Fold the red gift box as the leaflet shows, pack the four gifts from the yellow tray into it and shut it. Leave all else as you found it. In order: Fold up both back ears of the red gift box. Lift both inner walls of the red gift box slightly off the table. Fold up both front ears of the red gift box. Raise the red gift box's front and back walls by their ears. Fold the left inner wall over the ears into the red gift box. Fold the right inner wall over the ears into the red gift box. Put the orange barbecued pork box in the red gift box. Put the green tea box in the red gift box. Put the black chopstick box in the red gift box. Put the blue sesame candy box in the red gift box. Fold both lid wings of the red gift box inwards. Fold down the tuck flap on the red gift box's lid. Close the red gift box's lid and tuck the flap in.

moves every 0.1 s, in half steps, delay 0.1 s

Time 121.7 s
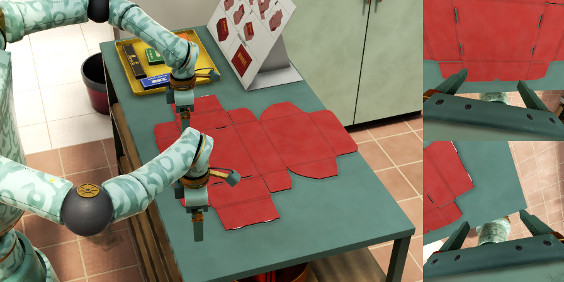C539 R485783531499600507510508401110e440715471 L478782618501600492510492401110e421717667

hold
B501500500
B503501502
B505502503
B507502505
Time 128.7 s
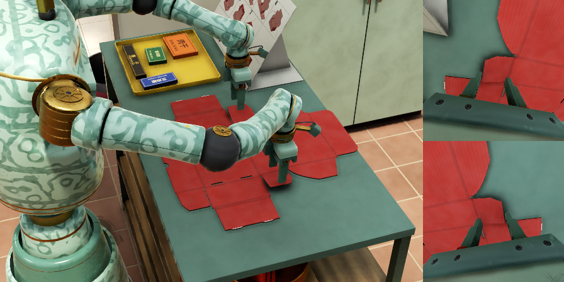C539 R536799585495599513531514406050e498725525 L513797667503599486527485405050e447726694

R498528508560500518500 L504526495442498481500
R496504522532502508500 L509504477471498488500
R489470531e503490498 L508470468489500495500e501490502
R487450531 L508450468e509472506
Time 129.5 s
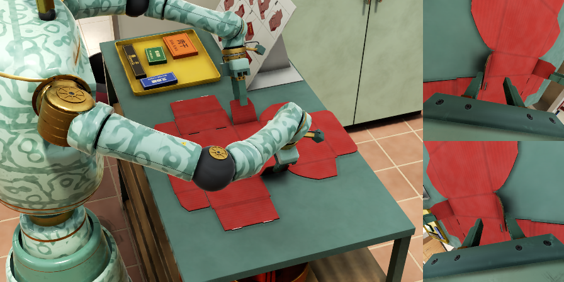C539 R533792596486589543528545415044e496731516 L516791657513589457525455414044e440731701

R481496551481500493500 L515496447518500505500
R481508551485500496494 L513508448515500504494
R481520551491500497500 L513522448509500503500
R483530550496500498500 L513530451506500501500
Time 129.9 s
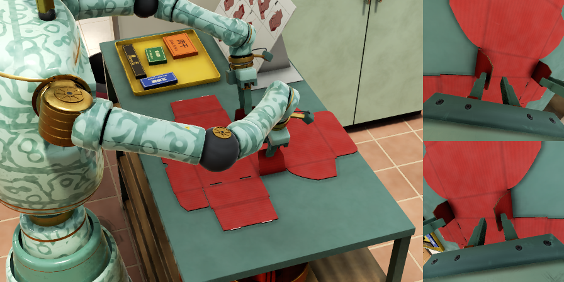C539 R529793606490595531529533410032e498727527 L520791646509594469526467409032e448727692

R485540539503500501500 L509540460497500499500
R490546528509500503500 L507546471491500497500
R496542515511500502500 L503540483488500496500
R497532507509500503500 L502532492491500497500
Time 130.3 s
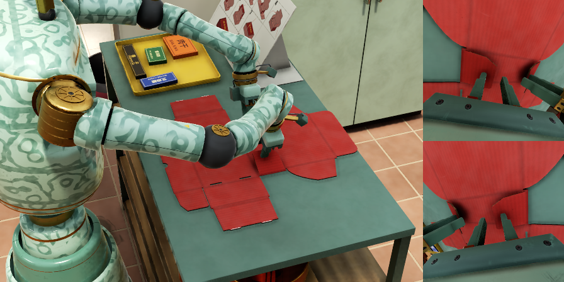C539 R527801614489593534529536411032e497732535 L522800638509593466526465410032e452732685

R500516500506500501500 L500518500493500497500
R499502496 L498500504499500498500
R504470485491500497500 L496468515509500503500
R508432468482500495503e518440483 L488432529519500507503
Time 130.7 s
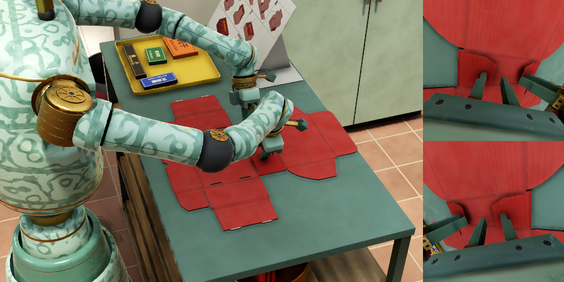C539 R527803614488592536529538412032e496735535 L522801638510592463525462411032e451735684

R501416451478500493500 L474416541521500506500
R491430436478500493504 L457428548521500506503
R479454422482500495500 L440454554519500507500
R473472410483500497504 L426472559516500506504
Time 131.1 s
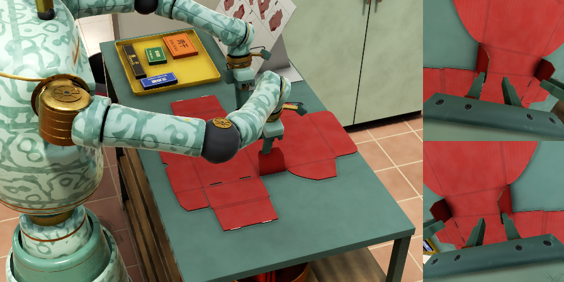C539 R527788603494597522530523408038e499723529 L516786647507597477527476407038e449724692

R471488402485500496500 L420488563513500506500
R475500401488500496503 L422500567513500506503
R481520402490500499500 L428520569511500505500
R488534402491500501500 L437532571507502503500e443500548
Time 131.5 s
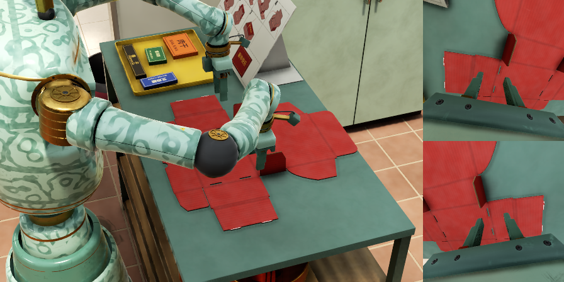C539 R521787584497599514531514406045e497718512 L500785660505599487528486405045e439719705

R491542403493500500500 L438540573505500504500
R490542406494500499503 L438542573505500504503
R490542406494500499500 L437542571505500504500
R491540410494500499500 L442540568506500501500
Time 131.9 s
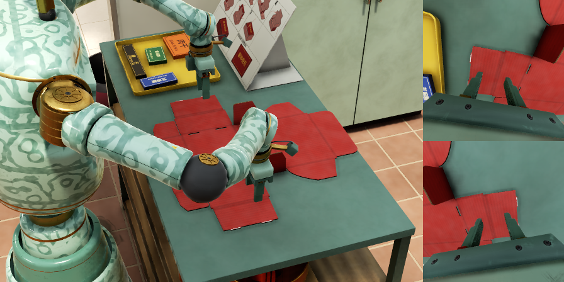C539 R519796564497600509531510405048e491721497 L487794675503600491528490404048e427721714

R493526442 L461526543
hold
hold
R500498500499500498503 L500498500501500502503
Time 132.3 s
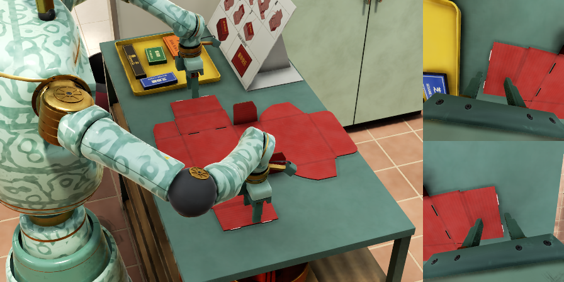C539 R518800554498600507531508405048e487722489 L481799683502600493528492404048e418722718

R500498500 L500498500
R500498500500500500500
hold
hold
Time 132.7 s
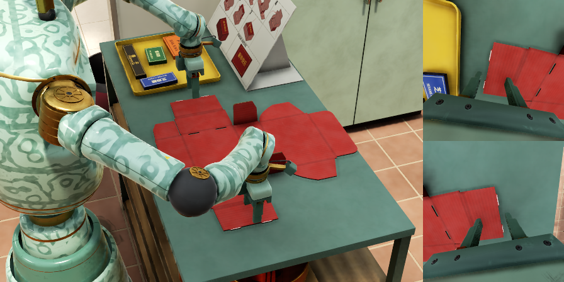C539 R518800554498600507531507405051e487722490 L481798683502600493528493404051e418722718

hold
R490522499500502500500 L497522495
R482542502500506500500 L495544489
R487544502 L496544491
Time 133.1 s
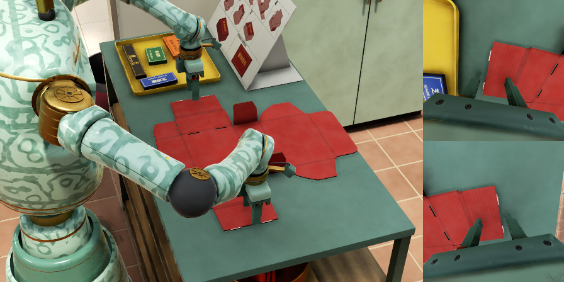C539 R517803554498600507530507405051e487723490 L480802682502600493528493404051e419723718

R495530503 L498528494
R494514513 L503512486
R489510524 L506506477
R491510526 L507506474497500499497
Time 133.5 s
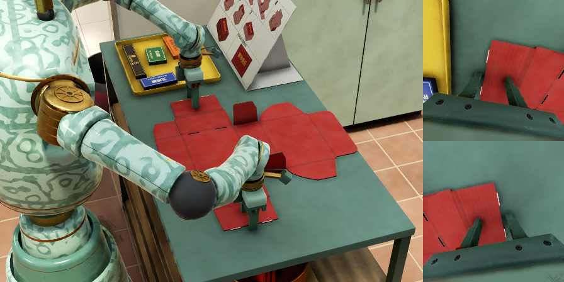C539 R516807555499600505528505404052e487726491 L481806681502600494528494404052e420726716

R492508520
R494500513 L502496489
R496490512504500502500 L502486489
R494472513500500500500e507482507 L504468488500500500500
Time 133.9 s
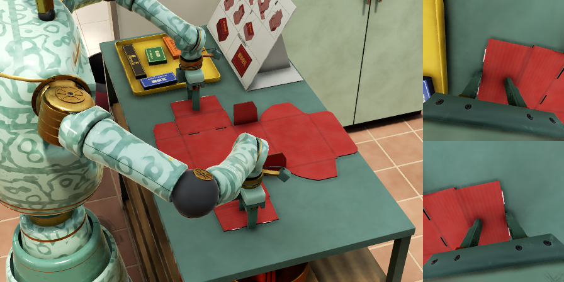C539 R515807556499600505528505404052e488726493 L481806679501600495528495404050e422726716

R492456520491500497500 L504454481509500503500
R487452531470500491500 L505452468531502511500
R484458542448500487500 L508460458553502518500
R482468555436500483497 L515470447564502520500
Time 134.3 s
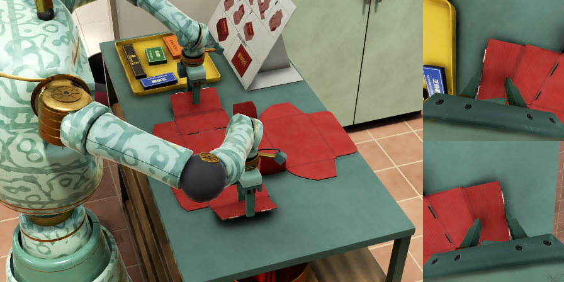C539 R514799559504599486528486405053e492721498 L481797677496599514528514405051e427721713

R482474560443498483500 L518476445557502517500
R489466538487496494500 L511466466515502504500
R493458507532496508500 L499456491470502491500
R460468493551498512500 L464464483452502482500
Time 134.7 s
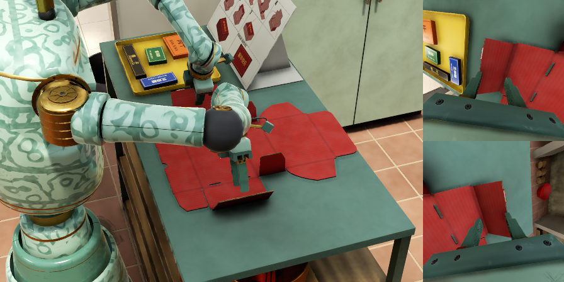C539 R512791566511591459526458413050e500713525 L484790669487591539525541413049e448713696

R418490499549500513500 L432488456453500483500
R402512505545500513500 L421510442456500488500
R409524508539498512500 L426522443459500489500
R426548508531498511500 L441546451467500491500
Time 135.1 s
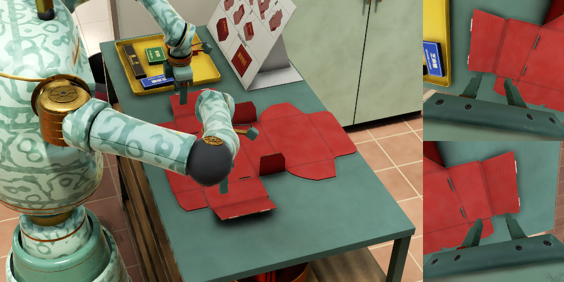C539 R497790566503600492528492404050e495715503 L471788661498600508528508404049e432715711

R445566508524500508500 L457564461474500493500
R470550506515500504500 L477548477
L492518491494500499500
hold
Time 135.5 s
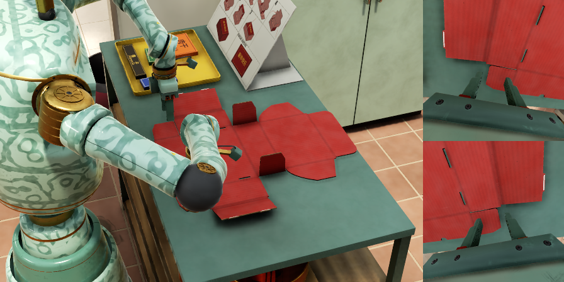C539 R487800568498600507529507404050e489724495 L464798654502600493528493404049e423724715

R497500499
R497504499 L499504498
R492524506 L499524491
R488542511 L499542484500498500500
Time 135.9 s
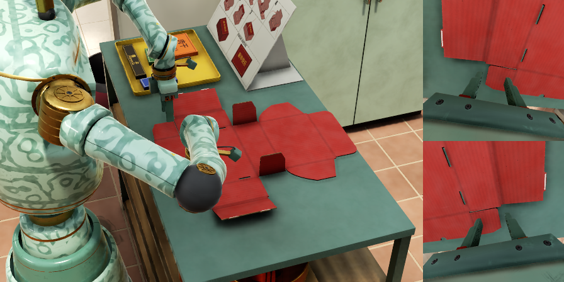C539 R487801568498600507529507404050e489724495 L463799654502600493528493404049e423725715

R488540508 L499540488
R493528504 L500528493
R494514513 L503514486
R491512526 L506504477
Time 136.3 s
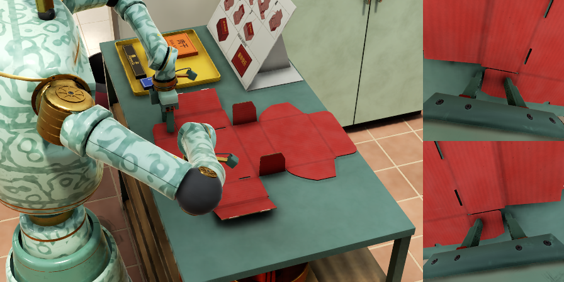C539 R485807570499600506529506404051e489729497 L463806652502600493528493404050e424729713

R491512526 L507504478
R495510518
R494502516507502503500 L504494488
R494492516 L504484488
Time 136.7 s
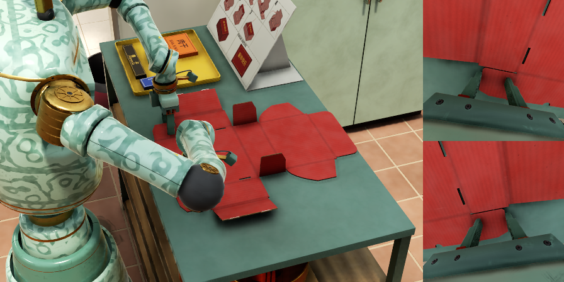C539 R485807571499600504529504404051e491729500 L464806650501600496529496404051e427730711

R493474519500500500500 L504468485500500500500
R491456523493500497500 L504456478507500503500
R486452533479500494500 L507452467520502508500
R486460533475500495500 L508460468524502508500
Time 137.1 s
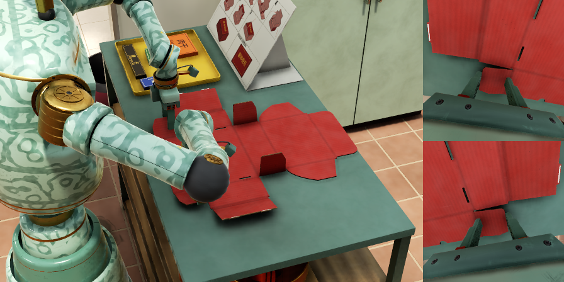C539 R484801572501600498528497404052e493726503 L464800649499600502529502404051e431726710

R498480504511500505500 L499480498491500497500
R509502467554498517500 L489502534447500485500
R508524461579498522500 L487522535420500477500
R501536480584498521500 L494534516416500472500
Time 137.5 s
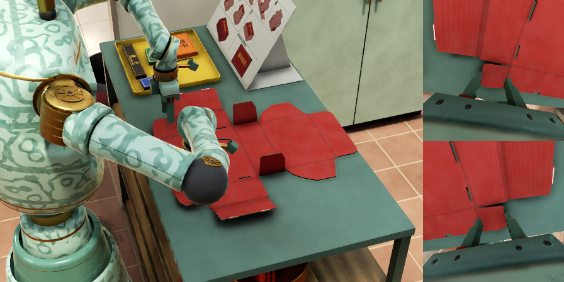C539 R485799571495599512528513405050e492724500 L464797651502599487528487405049e428724712

R502528506562500514500 L505528497441498477500
R501506523536502507500 L512506482468498485500
R494474531 L512474471487500494500
R489450531 L508450468
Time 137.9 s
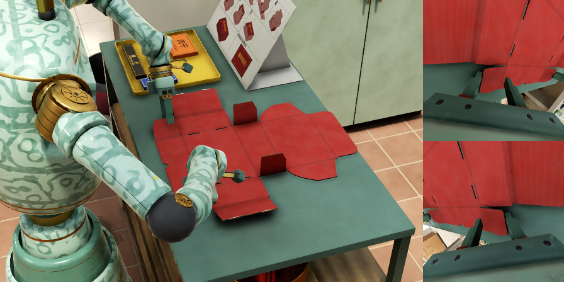C539 R484803573486587547524549416050e477730480 L464801649514587453525451416049e405730720

R488446537496500498500 L509446463503500501500
R487456542491500497494e538486539 L513456458509500503495
R485472546485500496500 L515472454516500506500e572488478
R484484549481500496494 L514484452519500507494e583488469
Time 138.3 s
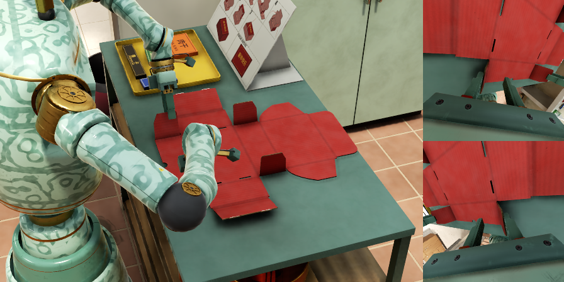C539 R482793581488589543525545414044e482727485 L467791641513589457525455414044e412728719

R484494552482500495500 L513496451518500505500
R484506552484500494494 L513506448515500504494
R484518552489500495500 L515518447511500502500
R483530550494500499500 L514528450506500501500
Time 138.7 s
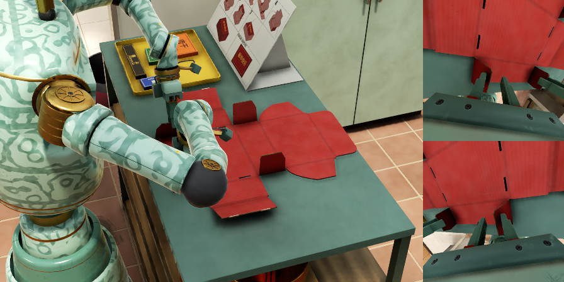C539 R479793591491595531527532409032e492727501 L470791630509594468527467410032e428727711

R486540540503500501500 L511538459497500499500
R491544530509500503500 L506544469491500497500
R494540516512500504500 L502542482488500496500
R497534507511500502500 L502534492489500495500
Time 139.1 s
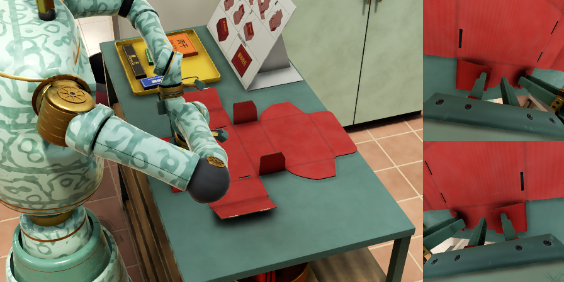C539 R476801599490594533526535410032e493734511 L472799622510594466527465410032e435733704

R498520501 L502518499
R501506497 L499502503
R508478487494500499500 L494466516509500503500
R516444477489500498500 L489426531519502507503
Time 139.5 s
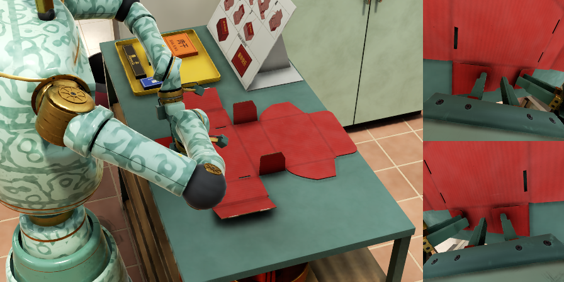C539 R476803599489593536526538411032e491737509 L472802622511592463526462411032e432737704

R526432488490506499500 L488414537522514504500
R531450506493514504492 L487432535521532503508
R540478531502522511500 L487456531517548501500
R546498551510528515489 L486472529516558499512
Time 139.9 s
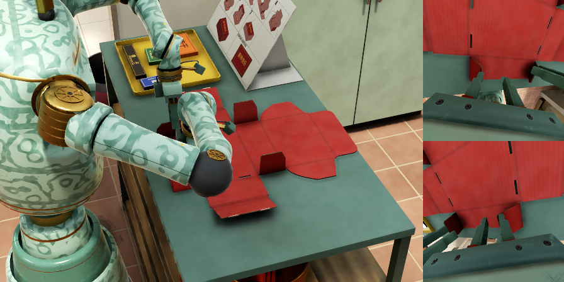C539 R482792599490594532519533408024e495728510 L470786629505597476513476404043e436724707

R547512560514530517500 L486480529513564498500
R544516562517528518487 L487480528513564498511
R538524564520522516500 L488486522511564498500
R529534565526514514500 L487496516507564500509
